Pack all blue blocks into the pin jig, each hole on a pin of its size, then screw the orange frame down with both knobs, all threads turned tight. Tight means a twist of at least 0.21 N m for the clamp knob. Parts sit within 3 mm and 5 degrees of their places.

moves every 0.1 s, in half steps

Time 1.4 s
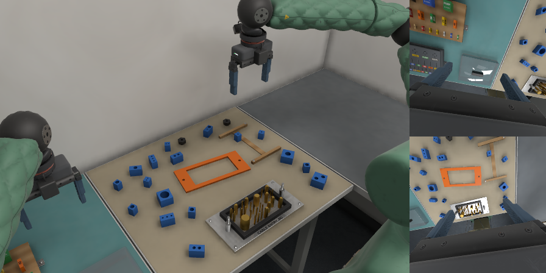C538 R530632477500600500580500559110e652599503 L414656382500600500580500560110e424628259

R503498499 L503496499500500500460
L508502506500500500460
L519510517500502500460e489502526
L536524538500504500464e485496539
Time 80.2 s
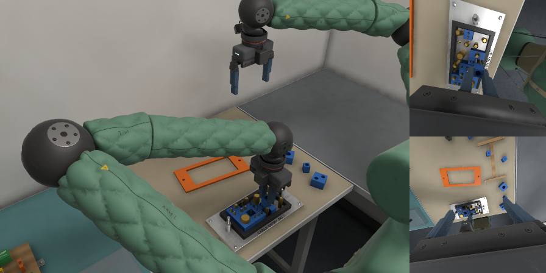C538 R531632477500600500580500559110e651599503 L540693424500600500560500420020e436599365

L510504498
hold
L501498498
hold
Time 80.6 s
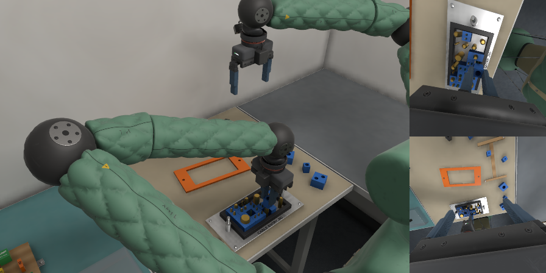C538 R530632477500600500580500559110e651599503 L542694423500600500560500420020e437600366

hold
hold
L497498497
hold
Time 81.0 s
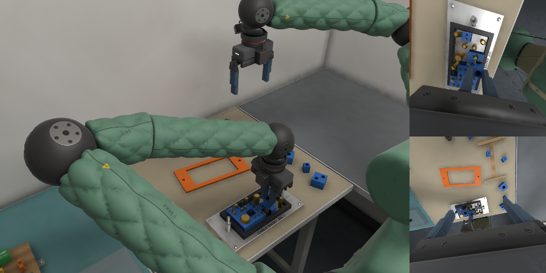C538 R530632477500600500580500559110e651599503 L541694423500600500560500420020e437600366

hold
hold
L500504496499502502500
L500512496
L499518497
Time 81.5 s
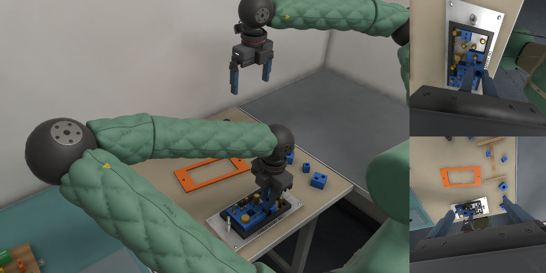C538 R530632477500600500580500559110e651599503 L541695423500600500559500419020e437600367

L499522497
L501522498
L501520498502500501500
hold
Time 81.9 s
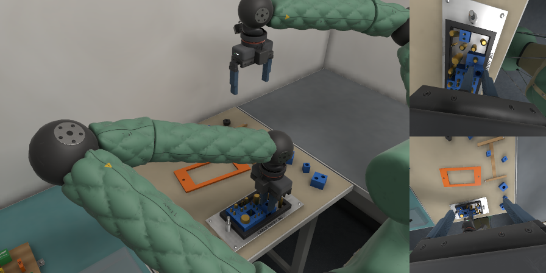C538 R530632477500600500580500559110e651599503 L541701423499600500559500419020e437603370

L500502496
hold
hold
L501498498500500500517
hold
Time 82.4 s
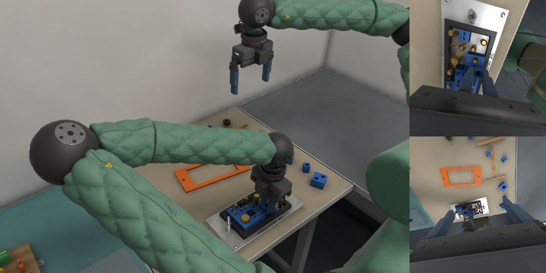C538 R530632477500600500580500559110e651599503 L541701423499600501559501419020e437603370

hold
hold
L496496498
L487488501
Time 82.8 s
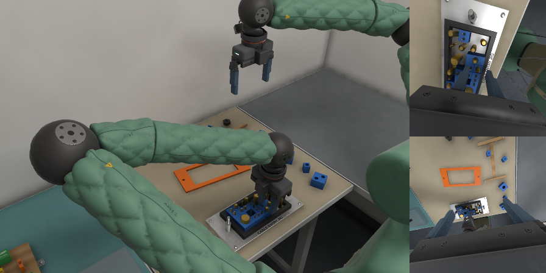C538 R530632477500600500580500559110e651599503 L541701423499600500559501419037e437603370

L472480505e481504470
L439478515501496498500e467512446
L406480524500494500500e453524427
L384484530500492500500e452534420
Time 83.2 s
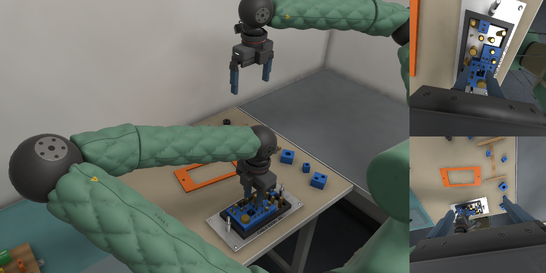C538 R530632477500600500580500559110e651599503 L528697427500600500561501421037e430605358

L374488534500490500500e454536421
L368490536500488500500e460534426
L368492536500486500500e468536438
L371496535501484503500e474536449
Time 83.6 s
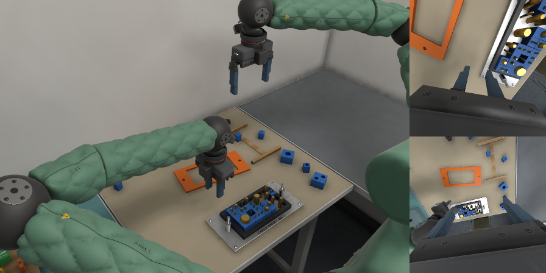C538 R530632477500600500580500559110e651599503 L500696435501600500568499426037e421611341

L370498537501484503500e478532460
L373500536499486502500e482530470
L372500538500486500500e485528478
L375502537502486501500e489526486
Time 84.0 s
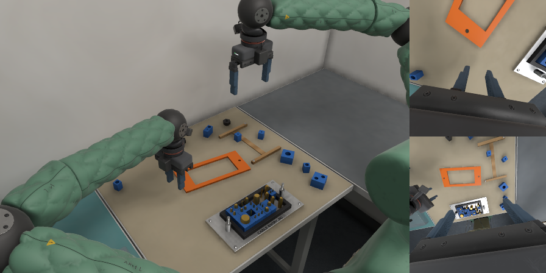C538 R530632477500600500580500559110e651599503 L475696442501600500575499433037e417617331

L373504536501486503500e491524496
L373506536501486503500e493524506
L375508537501488503500e493528512
L382512536501490503500e495526522
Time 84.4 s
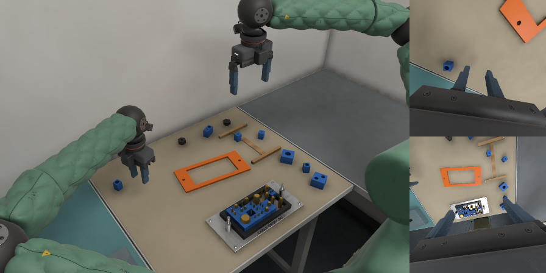C538 R530632477500600500580500559110e651599503 L446698450501600500581500442037e415622329

L396514533502492501500e497524527
L429516523e499520528
L462514512
L489506506
